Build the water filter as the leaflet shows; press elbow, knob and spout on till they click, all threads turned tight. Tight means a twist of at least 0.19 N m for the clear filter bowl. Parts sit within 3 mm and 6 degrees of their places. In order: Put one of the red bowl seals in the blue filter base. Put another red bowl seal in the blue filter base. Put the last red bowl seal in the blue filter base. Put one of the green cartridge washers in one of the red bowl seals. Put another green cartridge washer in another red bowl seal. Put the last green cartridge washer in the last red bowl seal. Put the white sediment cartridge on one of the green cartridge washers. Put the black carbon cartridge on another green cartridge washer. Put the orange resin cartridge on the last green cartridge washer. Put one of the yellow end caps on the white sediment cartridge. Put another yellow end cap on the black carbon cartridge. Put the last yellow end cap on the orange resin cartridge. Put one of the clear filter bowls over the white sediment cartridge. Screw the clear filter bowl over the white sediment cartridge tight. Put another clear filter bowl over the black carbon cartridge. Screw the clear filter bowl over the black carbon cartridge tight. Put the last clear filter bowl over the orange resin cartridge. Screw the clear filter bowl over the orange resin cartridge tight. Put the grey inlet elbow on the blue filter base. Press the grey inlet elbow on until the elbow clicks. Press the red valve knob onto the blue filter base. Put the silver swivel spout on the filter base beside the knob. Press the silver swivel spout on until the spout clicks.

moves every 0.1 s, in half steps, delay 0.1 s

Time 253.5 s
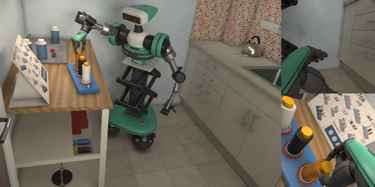C528 R411634629498600501440500420021t516522624i516572625m506544565r490542557l478541552e395599726 L612775720565555553527549417096t515512623i521394624m504394625r487393622l472396602e601685689

R500470500m500500506
R501464502i500501500r500500502l500500502e507482501
R501478502r500500502
Rr500500502
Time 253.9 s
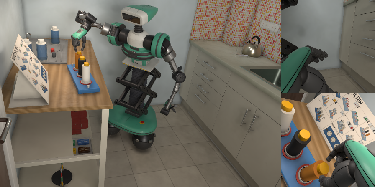C528 R411630629498600501440500420023t515520624i515573625m506543573r490541563l478540556e396597726 L611775720565555553527549417096t515512623i521394624m504394625r487393622l472396602e601685689

Rm500500501r500500502l500500502
hold
hold
Rt500496501i500505501m500500504l501499501
